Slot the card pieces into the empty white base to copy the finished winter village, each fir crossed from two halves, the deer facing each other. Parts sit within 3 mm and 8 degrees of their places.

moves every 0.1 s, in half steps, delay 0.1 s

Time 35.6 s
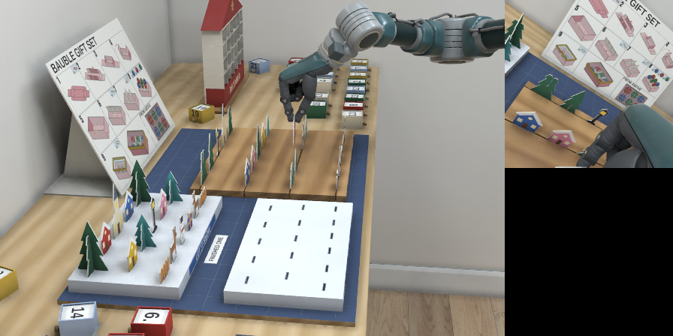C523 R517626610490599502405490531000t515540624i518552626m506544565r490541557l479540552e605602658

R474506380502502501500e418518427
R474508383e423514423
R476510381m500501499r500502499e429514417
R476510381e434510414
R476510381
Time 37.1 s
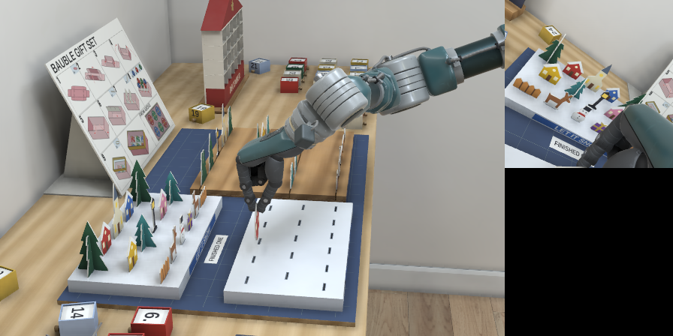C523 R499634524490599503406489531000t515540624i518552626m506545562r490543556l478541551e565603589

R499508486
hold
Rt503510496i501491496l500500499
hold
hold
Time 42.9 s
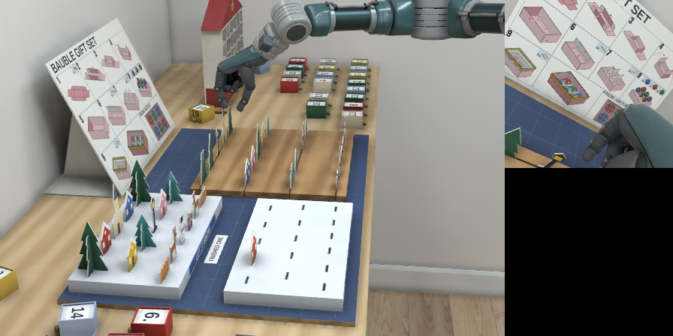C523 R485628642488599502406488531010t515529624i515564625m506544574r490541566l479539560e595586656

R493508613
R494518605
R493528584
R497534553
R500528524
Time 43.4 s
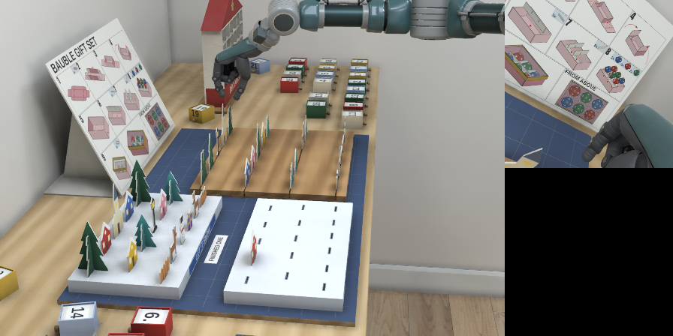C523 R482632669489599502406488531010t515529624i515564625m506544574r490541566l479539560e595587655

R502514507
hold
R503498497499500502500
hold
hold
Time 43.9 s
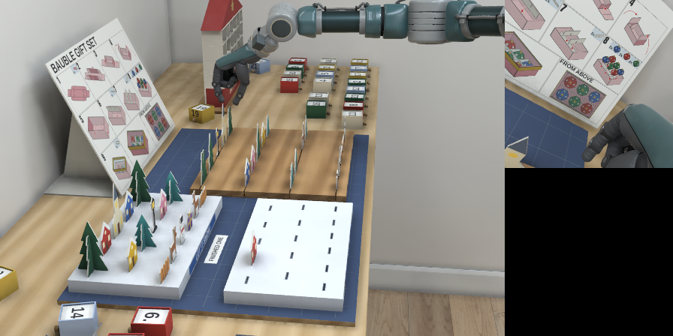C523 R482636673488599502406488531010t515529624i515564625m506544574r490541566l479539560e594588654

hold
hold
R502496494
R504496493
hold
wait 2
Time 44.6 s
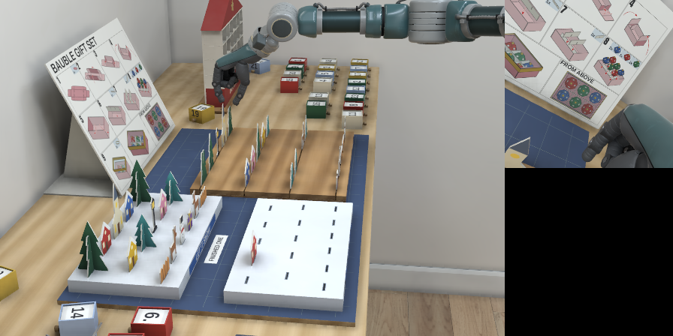C523 R482636672488599501406488531010t515529624i515564625m506544574r490541566l479539560e594588654

R503514497t500501500i500498500
R504528498503500500500t500503500i500496500
R504532498t500503500i500496500
R501522498t499503500i500495500
R503510497t500503500i501495500
R503504497t500503500i501495500
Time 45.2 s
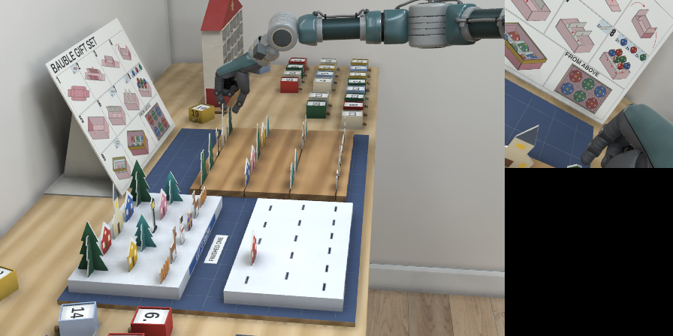C523 R482642673488599502406488531004t515532624i516560625m506544574r490541566l479539560e594591654

Rt500503500i501495500
Rt500503500i500495500
Rt500503501i500495500
Rt500503501
Rt500504500
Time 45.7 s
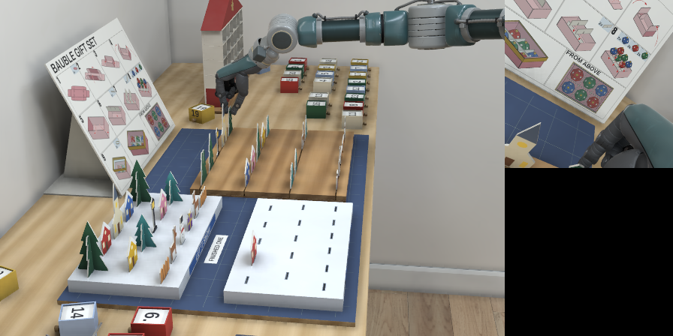C523 R482642673488599503406488531000t515537624i516553626m506544574r490541566l479539560e594591653

Rt500503499i501497499
R503496497t500507497i501493498m500500498r500500498l500500499
Rt501511496i502489496m500500497r500500497l500500497
R503494497i501491497m500500497
R504486495t502512496i502490496m500500497r500500497l501500497
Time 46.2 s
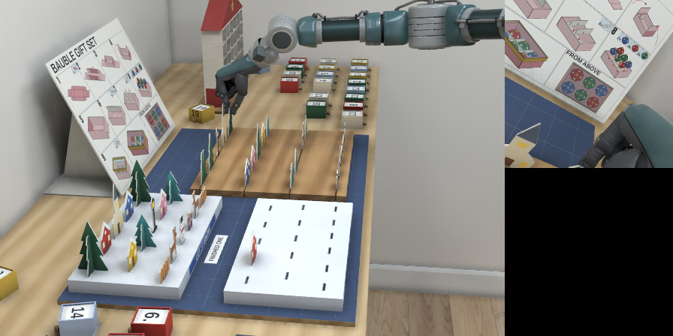C523 R482642673488599502406488531000t515538624i517550625m506544572r490541565l479539558e594591653

R504470495m500500497r500500497
R504446490m500500497l501501498
R503422481m500500497r500500497l500500498e502464507
R505410457e505462510
R508414430m500500497r500500497l500500498e503466508
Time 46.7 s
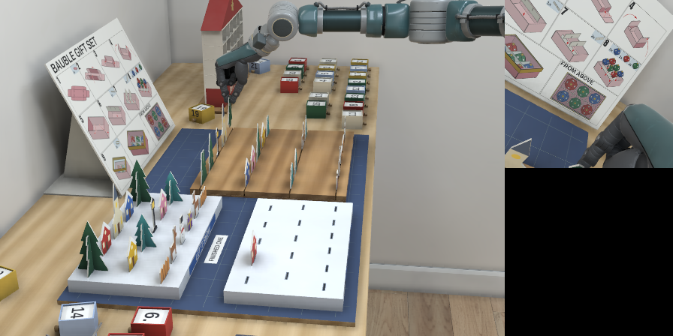C523 R482633671488599503406488531000t515539624i518550625m506544568r490541561l479540555e595587655

R508434402498500499500
R507456387m500500497r500501498l500501498
R508476380
R508490377
R509498376m500501499r499501499l500501499
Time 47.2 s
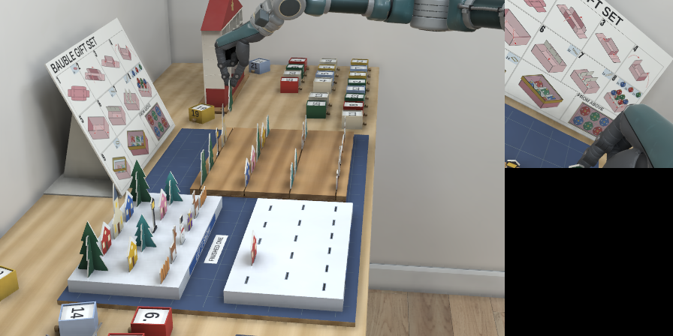C523 R484618649488599502406488531000t515539624i518550625m506544564r490541557l479540552e595582656

R511504374e473502479
R509504376e467498474
R508504375r500501499
R509506376
R509506376
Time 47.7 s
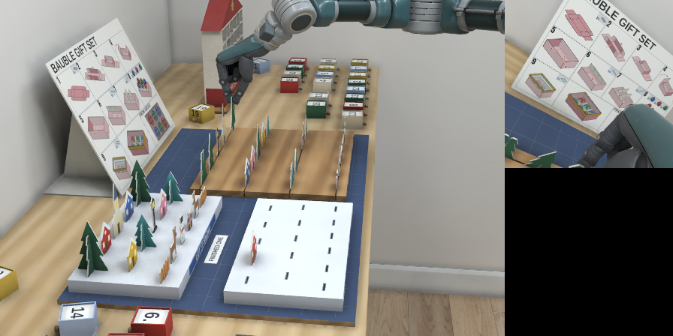C523 R486619618488599502406488531000t515539624i518550625m506545563r490542556l478541551e589582651

R509506376e455506451
R509506376e454502447
R509506376e452502440
R509506376e451504434
R508504377e452504427
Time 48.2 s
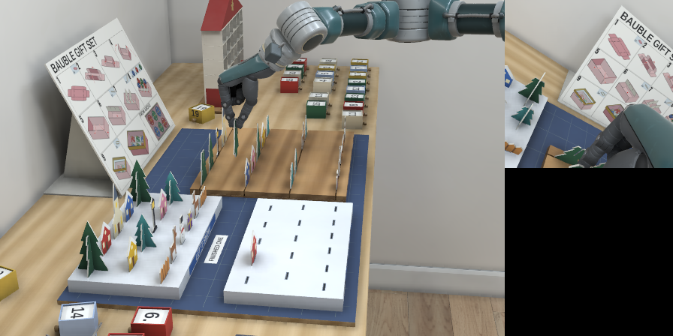C523 R489621587488599502406488531000t515539624i518550625m506545563r490543556l478541551e578584638

R508506377e456502425
R509506376
R509506376
R509504376
R508504377502500501500e469498402
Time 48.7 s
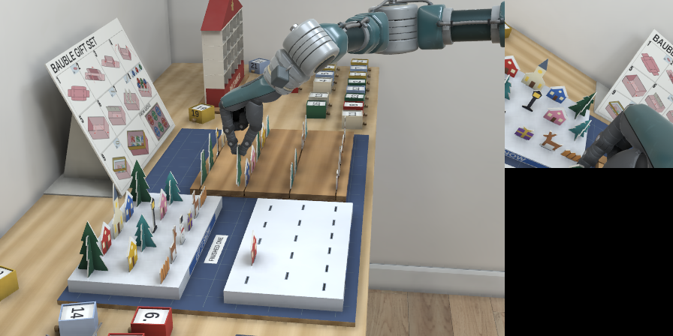C523 R491622557489599502406489531000t515539624i518550625m506545563r490543556l478541551e567585619

R509506376e474494398
R509506376
R511506377t503511496
R509506379e493484388
R508516383e500482389
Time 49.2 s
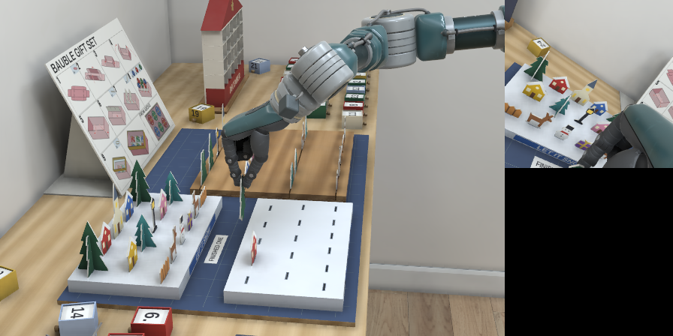C523 R493624526488599502406488531000t516539624i518550625m506545563r490543556l478541551e561584593

R506528395e508496396
R507546421e513520421
R505548457e509524450
R503540484
R501520498
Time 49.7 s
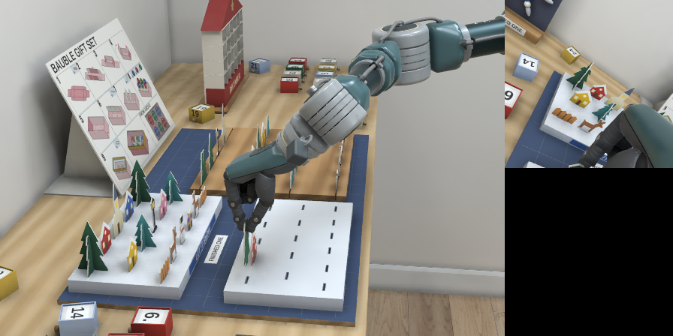C523 R495632503489599503406488531000t516539624i518550625m506545563r490543556l478541551e563585571

hold
hold
hold
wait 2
R503498503
R502500504
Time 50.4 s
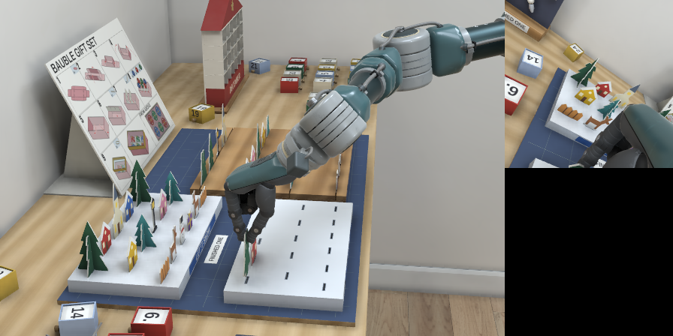C523 R495635503488599502406488531000t516539624i518550625m506545563r490543556l478541551e563586570

hold
hold
hold
R501506498504500498500
R500512500505500497500
R501514498
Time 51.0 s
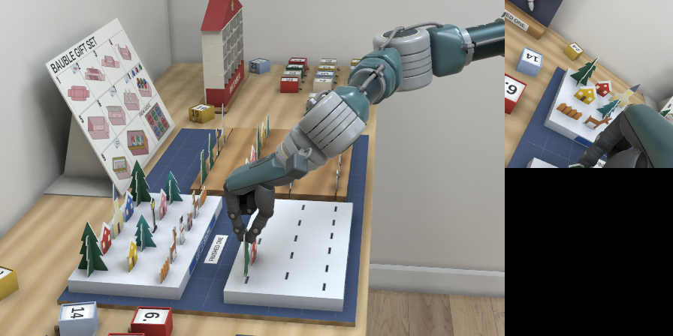C523 R495636504489599504406489531000t516539624i518550625m506545563r490543556l478541551e563586570

R502510501
R502510501
R502514501
R502516501
R503514500
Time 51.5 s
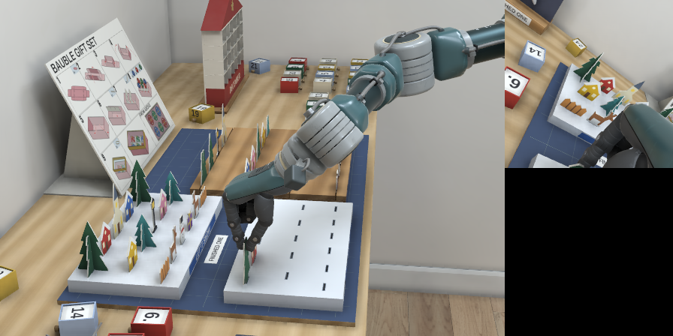C523 R495639504490599505406489531000t516539624i518550625m506545563r490543556l478541551e564588568

hold
R503502500
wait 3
Rt502508498i500492498
R503498500t501503499i500497499
Rt500499500i501500500
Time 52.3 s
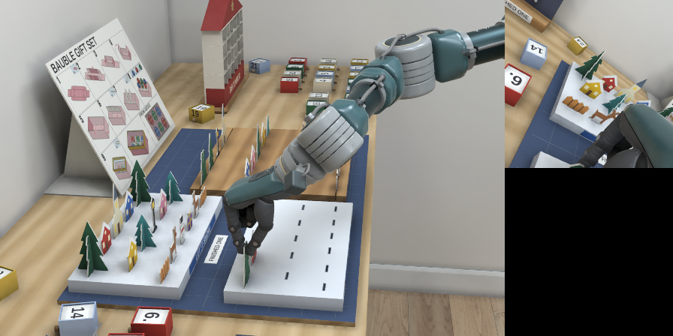C523 R495641504490599504406489531000t516539624i517551625m506545563r490543556l478541551e564589568

Rt500499500i500502500
Rt500499499i500503500
Rt501499499i500504500
Rt500495500i499511501m500500502r500499501l500499501
Rt500491500i498518499m500499506r500497503l501498503
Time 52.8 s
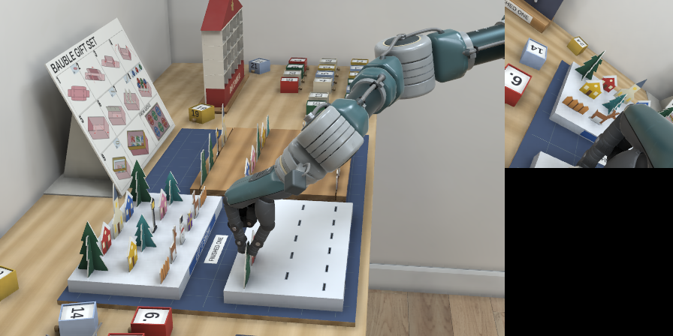C523 R495640504490599505406489531000t515535624i518550625m506545563r490543556l478541551e564589568

R502494501t500493500i498514498m500498507r500498506l501498505
R502478501t500498500i499507499m500498505r500499504
R502460507i499500501m500499504r500500503
R501444527m500500502r500500502l500501503
R498440554m500500502r500500502l500500504e486468556
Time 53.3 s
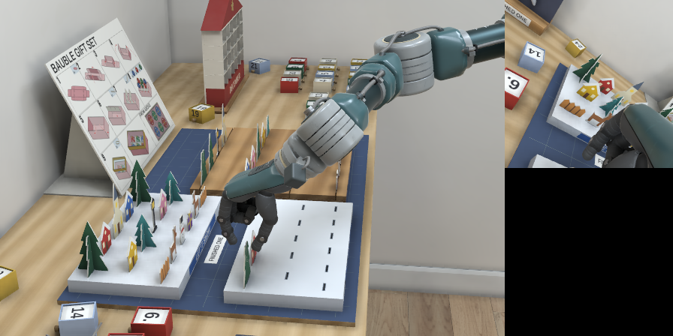C523 R495637504490599505406489531011t516528624i516566625m506542570r490540562l479539556e563587569

R495450585m500500502r500500502l500500503e487474586
R494468605r500500502e492486604
R493482618m500501502r500500502e498496609
R492488620r500500502e507496612
R493494618e514500607
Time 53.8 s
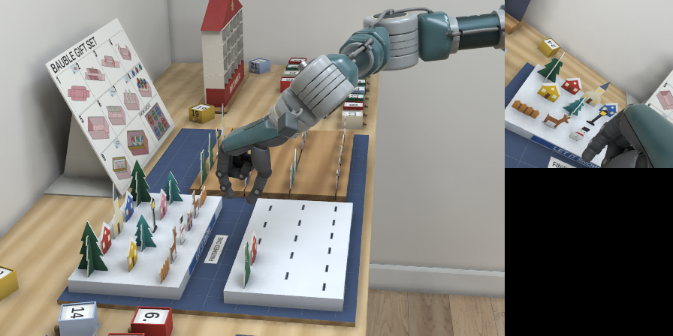C523 R493627525489599504406489531010t516529624i515564626m507543573r490540565l478539559e561582590

R493496618e519502601
R492498617498500499500e524498597
R492500617
R492498617
R493498615500500500500
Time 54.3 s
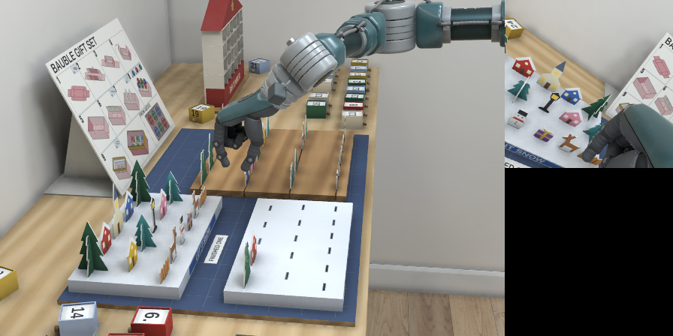C523 R490626555490599504406489531010t516529624i515564626m507543574r490540566l478539559e566582616

R493498615e538500575
R492498617e542498573
R492498617e542496565
R492500617499500502500e543504561
R492496617e545500558
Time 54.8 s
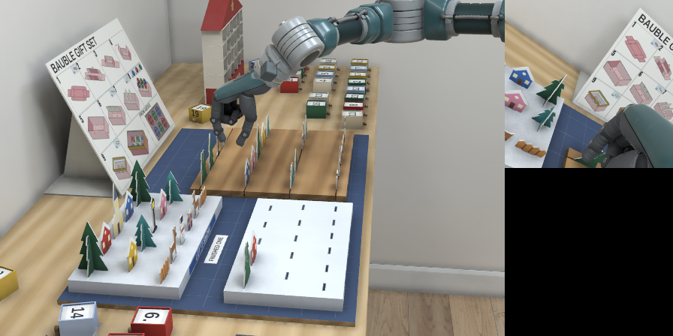C523 R487626585490599504405489531010t516529624i515564626m507543574r490540566l478539559e575582635

R493500618e541498551
R492494617500500500500
R493496615
R493496615
R493498615499500502500
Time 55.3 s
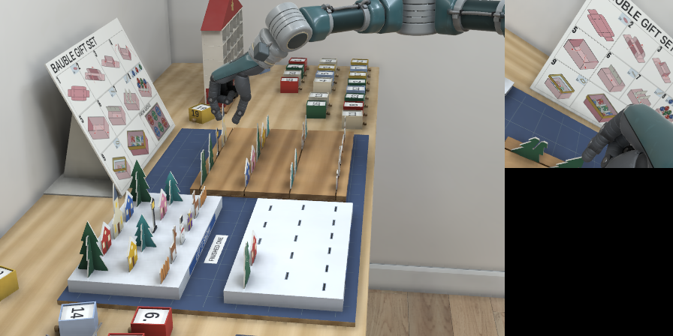C523 R483625615489599503405489531010t516529624i515564626m507543574r490540566l478539559e586581648

R492498617
R493500615e518500516
R493502610e511496509
R495504598
R494508577
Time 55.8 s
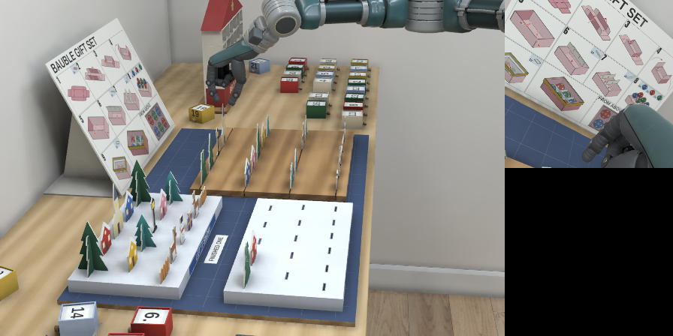C523 R480626644489599502405489531010t516529624i515564626m507543574r490540566l478539559e592581653

R498508551
R500506524500500500500
hold
hold
hold
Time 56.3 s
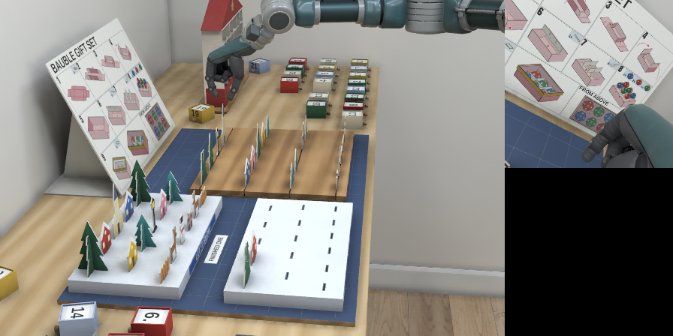C523 R479628656489599502405489531010t516529624i515564626m507543574r490540566l478539559e592582653

hold
hold
R502498494
hold
hold
hold
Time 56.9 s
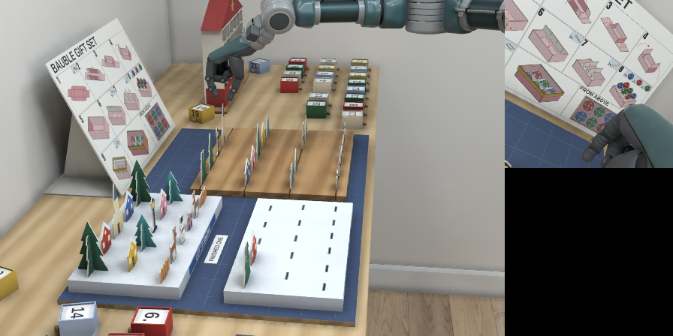C523 R479628656489599502405489531010t516529624i515564626m507543574r490540566l478539559e592582653

R503522497t499503500i500496500
R501542496t499504500i500495500
R503548497t500504500i501494500
R503532497t500504500i501494500
R503518497t500504500i501494500
R503506497t500504500i501494500
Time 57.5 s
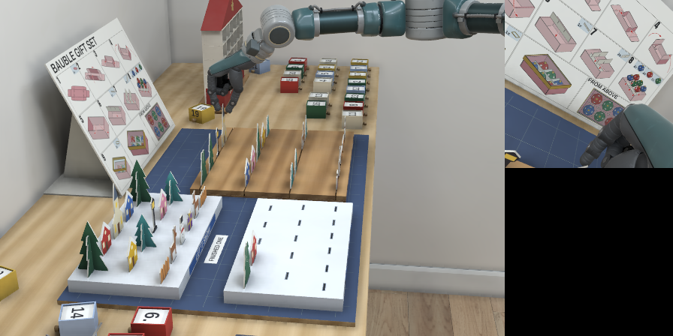C523 R479636656489599502405489531002t515533624i516558626m507543574r490540566l478539559e592586653

Rt500504500i501495499
Rt500504500i500496499
Rt500504500
Rt500503499i500496499
Rt501506497i502491497m500500497r500500497l501500498
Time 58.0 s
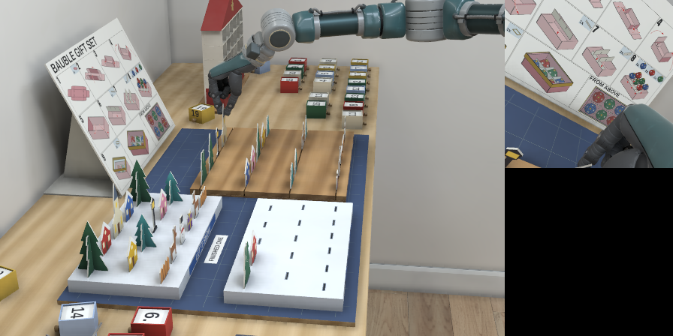C523 R479637656489599502405489531000t515538625i516553626m507543574r490540566l478539559e592586653

Rt501508497i502489496
Rt501509497m500500497r500500497l501500497
R503488497t501510497m500500497r500500497
R502470494m500500497r500500497l500500498
R507458474m500500497r500500497l500500498
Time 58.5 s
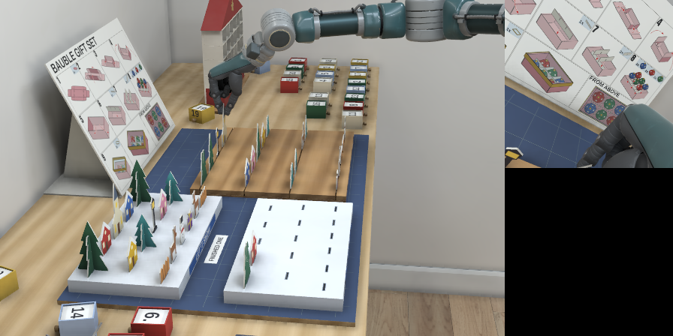C523 R479636656489599502405489531000t515538624i517551625m507543570r490540562l479539556e592586653

R511458441e502480504
R517466407m500500497r500501497l500501498e500482503
R519476387e493488496
R519486377m500500497r500501498l500501498
R519492377
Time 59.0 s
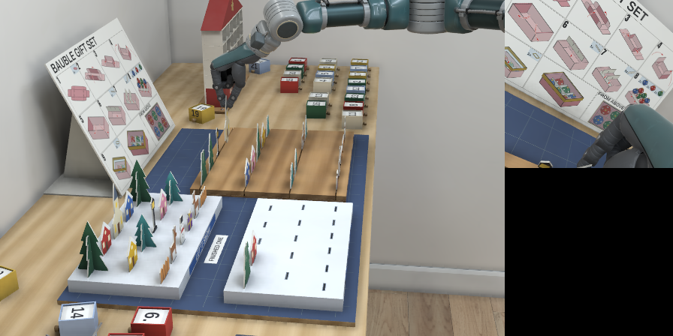C523 R482628640489599502406489531000t515538624i517551625m507544566r490541558l479540553e593582654

R519494377m500501498r500501498l500501498
R519494377e468500473
R521496375e466500468
R521496375m500501499r499502499e463500463
R521496375e457502455
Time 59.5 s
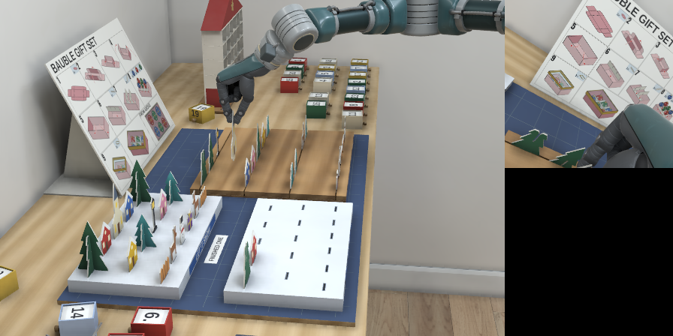C523 R487626610489599502406489531000t515538624i517551625m507544563r490542556l478541551e586582648

R521496378501500498500e455500451
R521496378e453500444
R519494377e454496440
R519496377
R519496377
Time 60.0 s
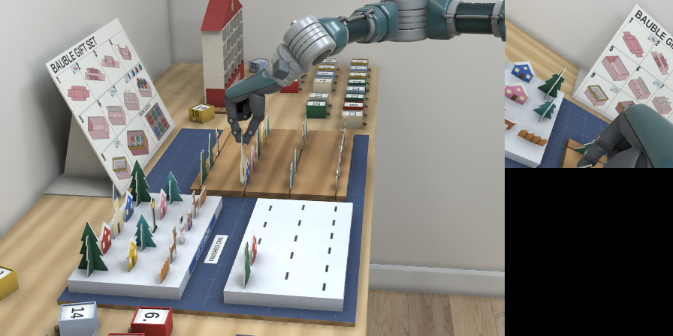C523 R492626579489599502405489531000t515539624i517551625m507545563r490543556l478542551e576582636

R521498378
R521500378e460500415
R518504381
R517510385
R516518405
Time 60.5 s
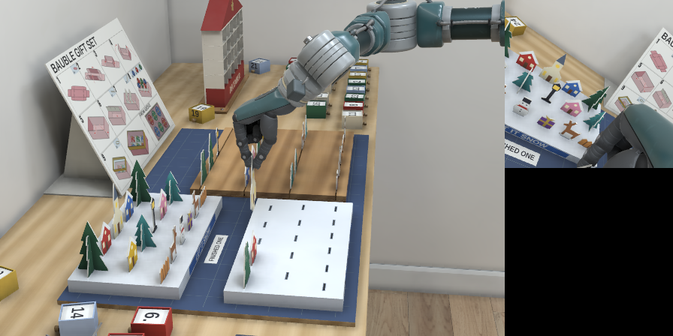C523 R497625549490599502405489531000t515539624i517551625m507545563r490543556l478542551e566582616

R512526437
R507526467
hold
hold
hold
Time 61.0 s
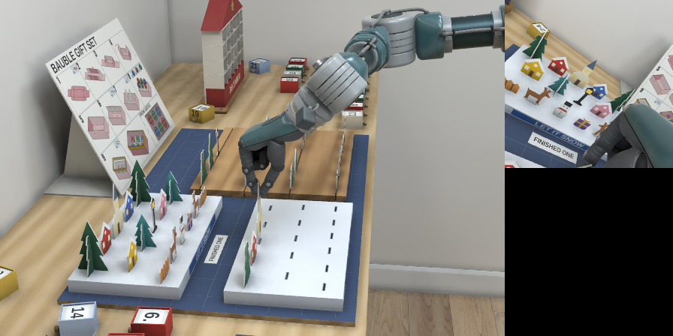C523 R500631535490599502405490531000t515539624i517551625m507545563r490543556l478542551e563586604

R503498500502500501500
hold
hold
R500502497498500499500
R500506497
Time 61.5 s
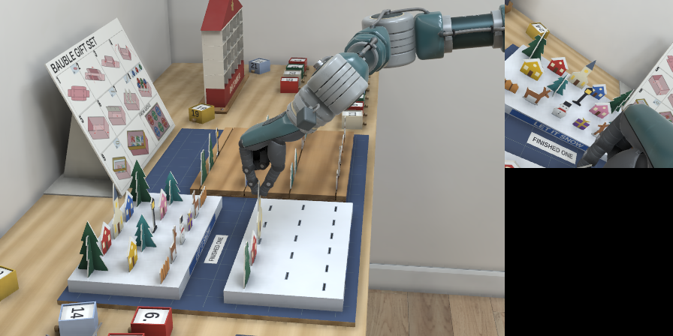C523 R500630535489599503406489531000t515539624i517551625m507545563r490543556l478542551e563586604

R501508498
R503508497
R501510498
R501514498
R503514500e500500500
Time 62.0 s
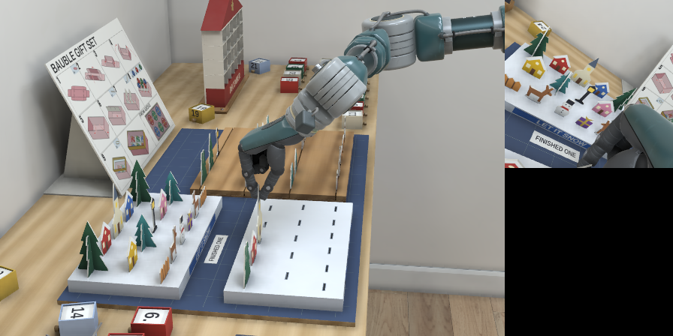C523 R500632535490599502405490531000t515539624i517551625m507545563r490543556l478542551e563587604

R503512500
R501506498499500502500
hold
hold
Rt501507498i501493498
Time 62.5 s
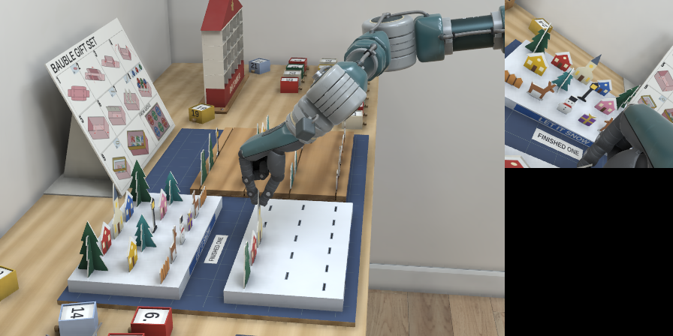C523 R500635535489599501406490531000t515539624i517551625m507545563r490543556l478542551e563587604

Rt500502499i500498499
R503498497t500499500i500500499
Rt500499500i500501500
Rt501499500i500504500
R501500498t500499499i499505500
